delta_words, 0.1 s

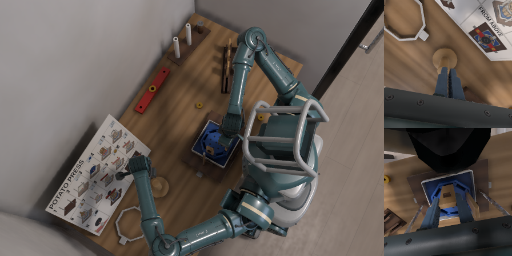R 107 1443 462, 0 100 0, -50 0 -86, 31. L -216 1455 313, 1 100 -1, -1 1 100, 5. Base. Camera 1607, -3 94 34, 100 3 0

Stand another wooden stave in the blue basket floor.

R down 3 tipaway 0 close 5 L right 0 open 3 B500500500
